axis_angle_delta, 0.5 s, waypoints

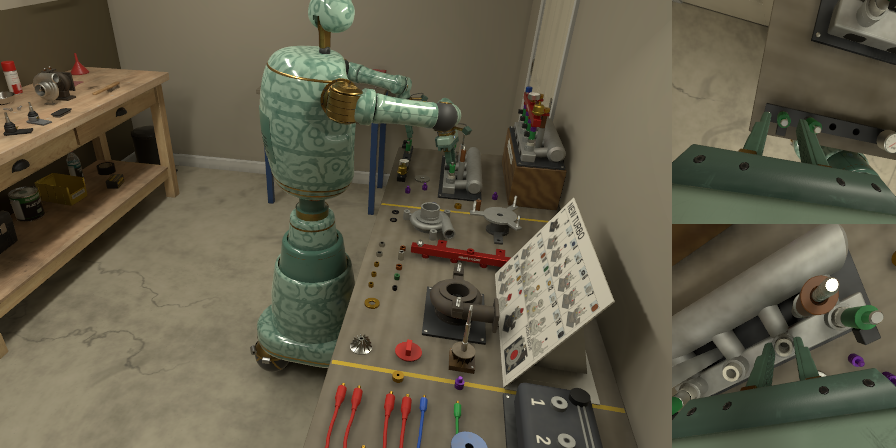R 531 -65 69, 18 -18 -97, -68 -73 0, 27. L 491 249 86, 23 -12 -97, -46 -89 0, 37. Base. Camera -371 -1675 851, 23 83 -50, 96 -27 0

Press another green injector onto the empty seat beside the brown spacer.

right position: 0.1 0.0 0.0; gripper: 3.7
left position: -0.3 0.0 -3.8; rotation: -0.14 0.74 -0.66 0.1
base: 0.0 0.0 0.0
